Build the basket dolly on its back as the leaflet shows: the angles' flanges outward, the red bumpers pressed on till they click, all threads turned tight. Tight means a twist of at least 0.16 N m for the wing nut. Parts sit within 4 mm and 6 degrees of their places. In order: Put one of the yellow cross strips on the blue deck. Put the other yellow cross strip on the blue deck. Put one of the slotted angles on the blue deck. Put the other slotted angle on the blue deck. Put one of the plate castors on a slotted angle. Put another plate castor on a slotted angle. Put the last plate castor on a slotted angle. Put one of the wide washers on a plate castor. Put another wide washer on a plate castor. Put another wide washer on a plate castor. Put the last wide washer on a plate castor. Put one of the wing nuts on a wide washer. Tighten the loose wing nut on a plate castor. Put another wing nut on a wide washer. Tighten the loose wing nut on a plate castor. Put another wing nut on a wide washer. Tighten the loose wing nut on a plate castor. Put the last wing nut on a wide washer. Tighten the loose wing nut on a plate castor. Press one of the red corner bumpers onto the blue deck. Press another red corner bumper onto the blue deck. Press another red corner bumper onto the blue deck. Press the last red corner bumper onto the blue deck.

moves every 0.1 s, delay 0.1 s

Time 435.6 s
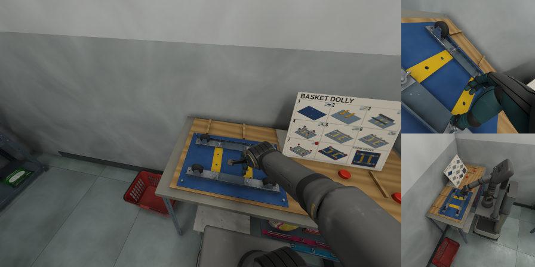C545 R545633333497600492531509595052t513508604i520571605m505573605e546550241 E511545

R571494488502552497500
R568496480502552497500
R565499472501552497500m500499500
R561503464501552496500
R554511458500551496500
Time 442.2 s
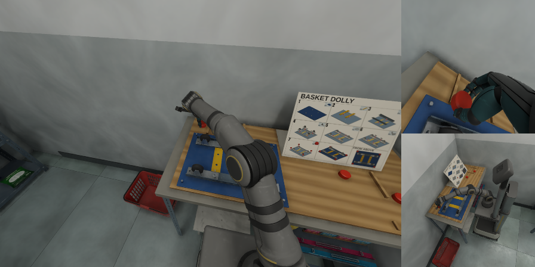C545 R499628392500600500549500587029t514518604i519561605m504559605e525573298 E511545

R491535504
R499521501t502537484
hold
hold
hold
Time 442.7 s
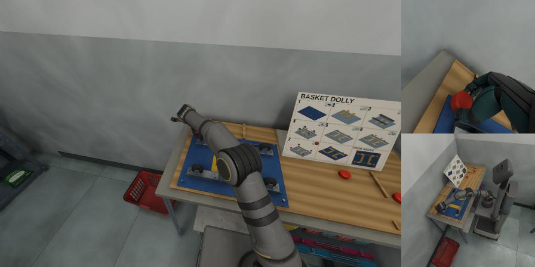C545 R493641394499600501545500589029t513518604i519561605m504559605e521579301 E511545

hold
hold
hold
R502498499
hold
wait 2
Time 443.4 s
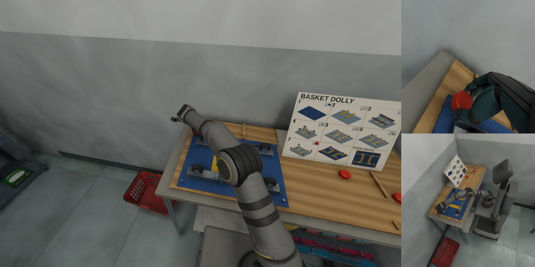C545 R493641394499600501545500589029t513518604i519561605m504559605e521579301 E511545

R501505500500500499500
R501510500
R500512500501500499500
R501509500
R501506500
R501504500
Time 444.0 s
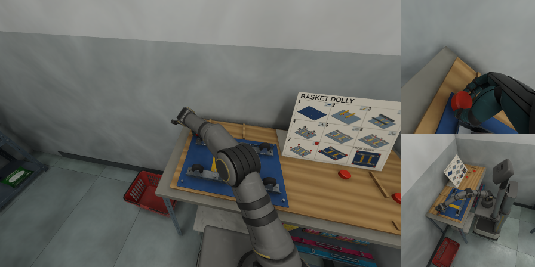C545 R493645394500600502545498589029t513518604i519561605m504559605e521580301 E511545

hold
hold
hold
R501504499t503542479i498475491m501479490
R501509499t505549471i497471488m500475487
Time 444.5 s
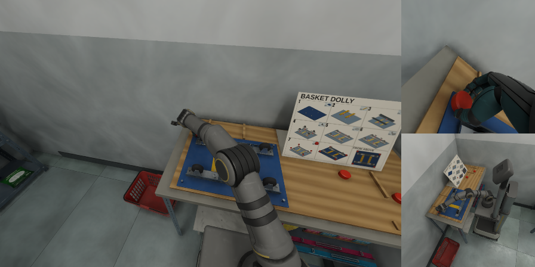C545 R493646394500600502545498589029t513518604i519561605m504559605e520580301 E511545

R501513499t506549469i496470487
R501515499t509546474i494474489m497476488
R502517499t514548470i493472487m496473486
R502519500t514548470i493474490
hold
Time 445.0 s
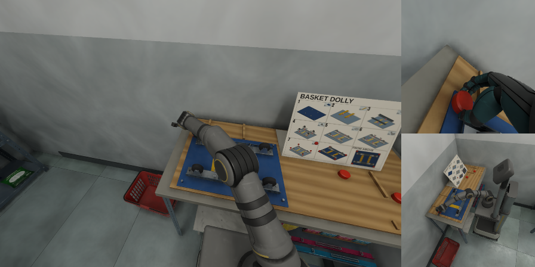C545 R493648395500600504545497589026t506520603i526557604m509561605e520581302 E511545

R503517499
R505511498i501471488
R505505498
R505499498
R504495498
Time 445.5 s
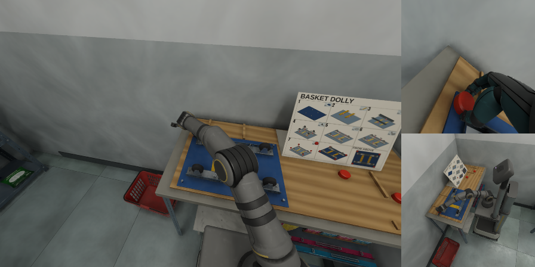C545 R493648395500600503544497590028t503520603i517560605m505561604e520581302 E511545

R504494499
hold
hold
hold
R503497499t507529490i500485496m500485495
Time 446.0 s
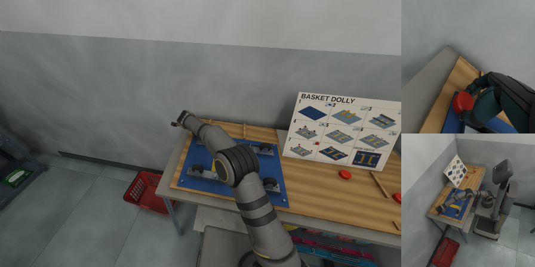C545 R493647394500600502544498590028t505520603i518560605m505560604e520580301 E511545

R503499499t499500500i500499500m500499500
Rt499499500i499501500m500501500
Rt499499500i499501500m500501500
Rt500499500i499502500m500502500
R502497499t500499499i499502500m500502500
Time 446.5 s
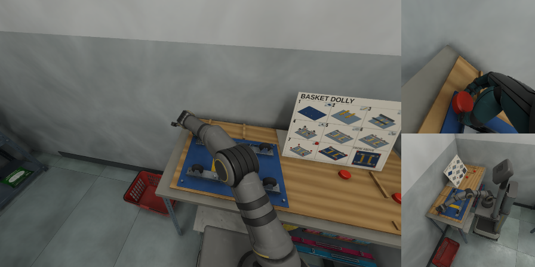C545 R493647394500600502545498590033t505517604i518563606m505562605e520580301 E511545

R502484499499501500500t503490500i500508500m500508500
R504468498499503500500t506487500i501512499m500510500
R514452493500505500500t507491501i502509500m500507501
R527446486500507500500t504498501i502502500m500501501
R544452477500507500500t502502501i501497500m500499500
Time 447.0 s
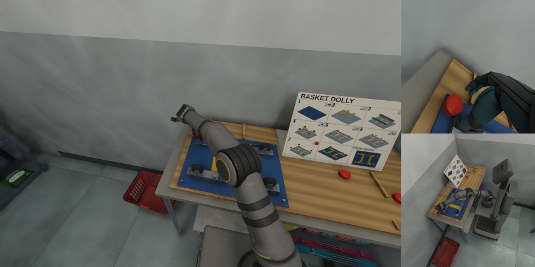C545 R495638393500600501547499588055t510506604i519574605m505572605e521577300 E511545

R557464471499507500500i501496500e531458468
R565478467499506500500
R569487467499505500500
R571493468499504500500
R572496469499504500500
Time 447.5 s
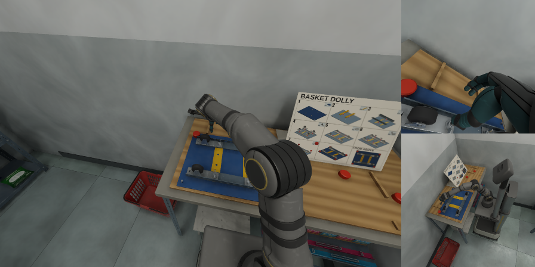C545 R519623381500600501556499583051t512508605i520571605m505571605e533560285 E511545

R573499469499503500500
R573500470499503500500
R573501471
R573501472499502500500
R573502473499502500500
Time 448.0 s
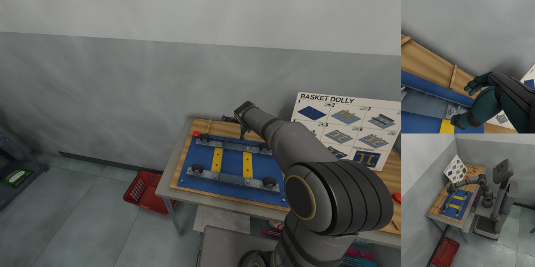C545 R551622367500600501560499580050t512508605i520571605m505571605e542552270 E511545

R574503474500503500500
R573503474
R574503475500502500500
R574503475499502500500
R574504476
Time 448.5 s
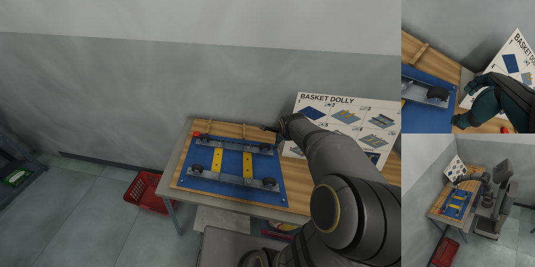C545 R584623355500600501562500578050t512508605i520571605m505571605e546550263 E511545

R574504477500501499500
R575505478500501499500
R575506478500502499500
R575507478
R574509479
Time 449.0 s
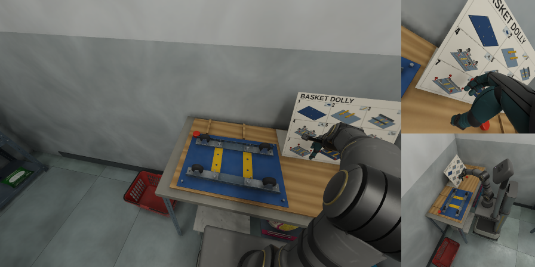C545 R617626345500600500564500577050t512508605i520571605m505571605e554552267 E511545

R573512480500501500500
R570518482
R563525484500502499500
R544530489
R523530494500501499500
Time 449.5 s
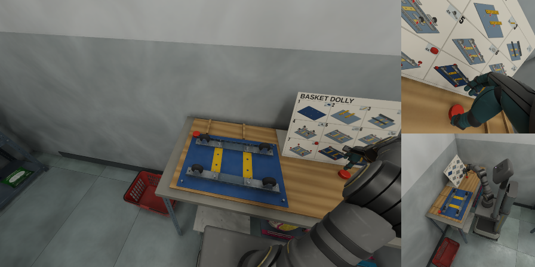C545 R649632336499600500566501575050t512508605i520571605m505571605e572561273 E511545

R508521499
hold
hold
hold
hold
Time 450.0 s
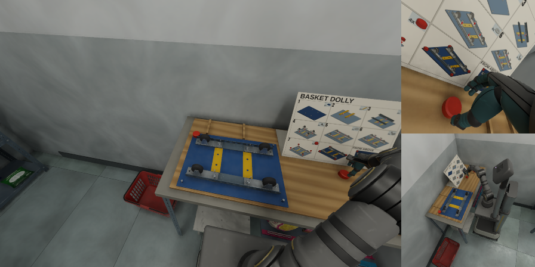C545 R655640334500600500566500575050t512508605i520571605m505571605e578565275 E511545

hold
R499500501
R498501501
hold
hold
hold
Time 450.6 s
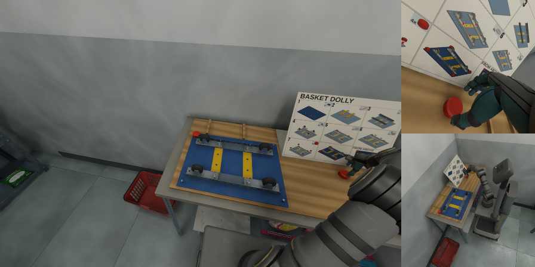C545 R655641334500600500566500575050t512508605i520571605m505571605e578565275 E511545

R500509499
R501517499
R501521499
R500516500
R500509500
hold
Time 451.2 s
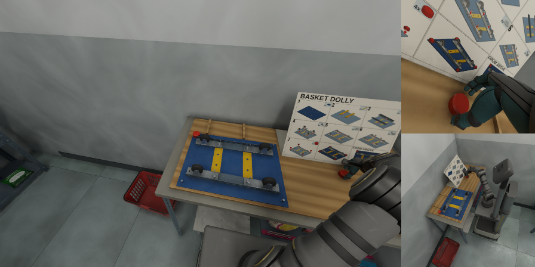C545 R655647334500600500566500575050t512508605i520571605m505571605e580566275 E511545

hold
R500500500
hold
Rt501501500i500497500m500497500
Rt501504500i500495500m500495500
Ri500495500m500495500
Rt500504500i500495500m500495500
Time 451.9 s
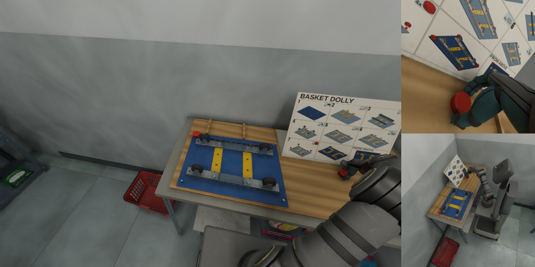C545 R655648334500600500566500575047t513509605i520568605m505568605e580567275 E511545

Rt500504500i500495500m500495500
Rt500504500i500495500m500495500
Rt500504500i500494500m500495500
Rt500499500i500499500m500495500
Rt500508499i499496499m500497499
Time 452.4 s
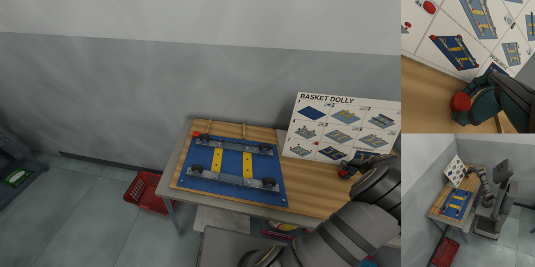C545 R655648334500600500566500575036t513513605i520561606m505561605e580567275 E511545

Rt502524494i498489497m500491496
Rt503538487i498483495m499485494
Rt504539484i498481494m499483493
Rt504538484i498479493m499481492
Ri497478493
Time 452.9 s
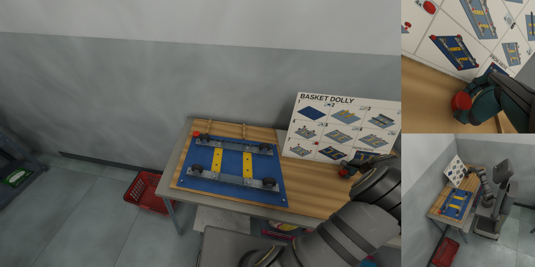C545 R655648334500600500566500575030t513517604i520560605m504559605e580567275 E511545

hold
Rt504534486i497479493m501483493
Rt503527491i499483495m502486495
Rt502526492m501487496
R500498500
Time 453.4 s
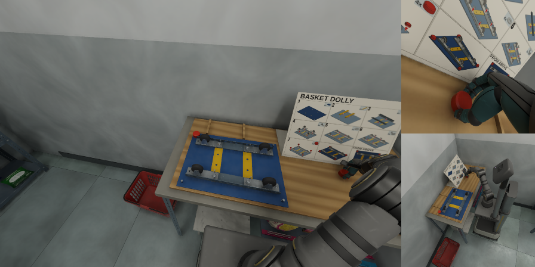C545 R655648334500600500566500575030t513517604i520560605m504559605e580567275 E511545

R500492500m500486495
R498486501
R489483504500499500500
R476484508500497500500
R458486513500495500500t504528491
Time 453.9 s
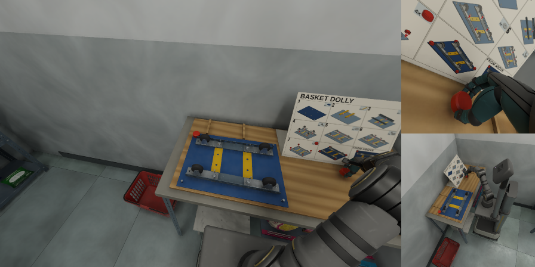C545 R654644334500600500566500575030t512517604i522559605m505559605e578565275 E511545

R444488516500493500500
R434490517500492501500
R431490516500491501500t505530490i496483495m499486494
R430491514500490501500t505533488i496481494m499484493
R430491513500489500500t505536485i496479493m499482492
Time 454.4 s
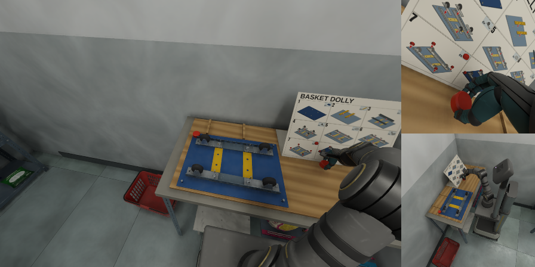C545 R630639341500600500558500581030t512517604i521559605m505559605e565556271 E511545

R430491511500488500500t505538484m500482492
R429490510500487500500
R429490508500486501500
R429490506500485501500
R430489504500484501500
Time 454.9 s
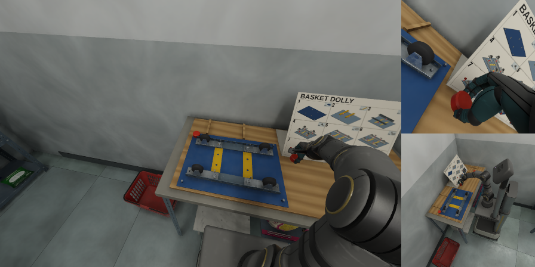C545 R598634346501600501542499591029t514517604i520560605m505559605e551551263 E511545

R430489503500483501500
R430489501500482500500
R429489500500481500500
R429488498500480501500
R430488496500478501500
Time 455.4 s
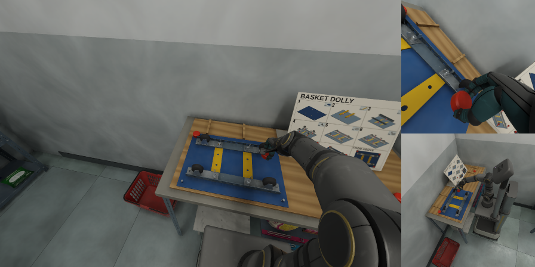C545 R566630347501600501516499599029t514517604i520560605m505559605e543549253 E511545

R430489494500477501500
R430489493500476501500
R430489491500474501500
R431489489500472501500
R431490486500470501500
